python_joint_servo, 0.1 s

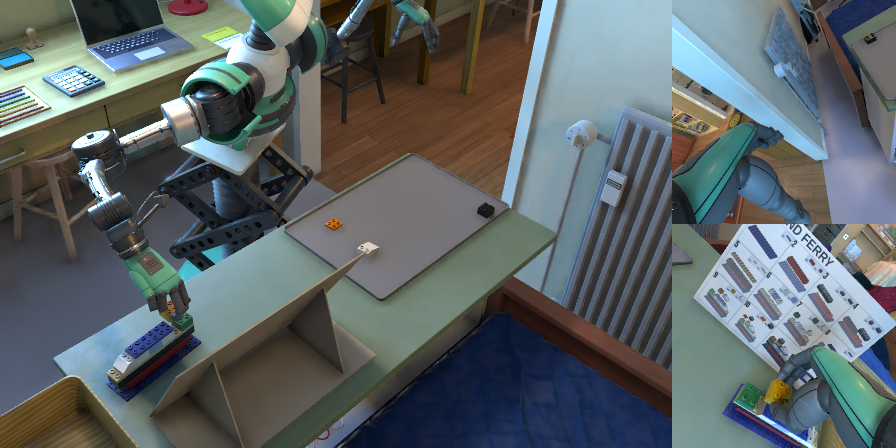R joints 115 131 -84 92 98 -72 -25, 232 -703 128, -1 1 -100, 96 -27 -1, 26, tips 15 26 124, 24 67 125, 6 66 125, -10 41 57, -22 41 52. L joints 7 56 56 129 75 -111 10, 362 436 209, 0 0 -100, -100 0 0, 96, tips 15 12 123, 21 -106 124, 4 -106 125, -13 -107 122, -28 -104 102. Torso joints 167. Base. Camera 876 -1442 1115, -29 71 -64, 92 38 1
right.servo_j([2.010, 2.284, -1.472, 1.598, 1.703, -1.260, -0.442])
right.gripper.move(0.026)
right.move_thumb(0.015, 0.026, 0.124)
right.move_index(0.024, 0.067, 0.125)
right.move_middle(0.006, 0.066, 0.125)
right.move_ring(-0.010, 0.041, 0.057)
right.move_little(-0.022, 0.041, 0.052)
left.servo_j([0.124, 0.972, 0.976, 2.254, 1.309, -1.934, 0.172])
left.gripper.move(0.096)
left.move_thumb(0.015, 0.012, 0.123)
left.move_index(0.021, -0.106, 0.124)
left.move_middle(0.004, -0.106, 0.125)
left.move_ring(-0.013, -0.107, 0.122)
left.move_little(-0.028, -0.104, 0.102)
torso.move(0.167)
base.move(0.000, 0.000, 0.000)

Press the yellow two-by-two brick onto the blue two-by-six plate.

right.servo_j([2.016, 2.268, -1.484, 1.523, 1.717, -1.258, -0.509])
right.gripper.move(0.011)
right.move_thumb(0.018, 0.057, 0.112)
right.move_index(0.022, 0.051, 0.120)
right.move_middle(0.005, 0.051, 0.119)
right.move_little(-0.022, 0.042, 0.051)
left.servo_j([0.125, 0.973, 0.978, 2.254, 1.310, -1.935, 0.172])
